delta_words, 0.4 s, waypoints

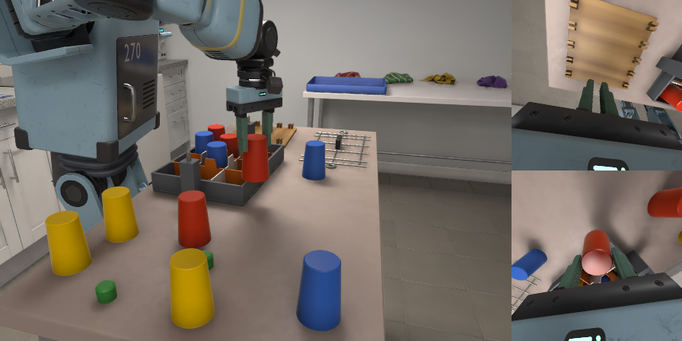R -3 242 759, 0 100 0, -78 0 -63, 53. L -17 231 1306, 0 100 0, -28 0 -96, 13. Base. Camera 386, 0 37 93, 100 1 0

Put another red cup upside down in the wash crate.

R left 25 up 14 away 107 tipaway 0 close 4 L right 0 tipaway 0 B500500500
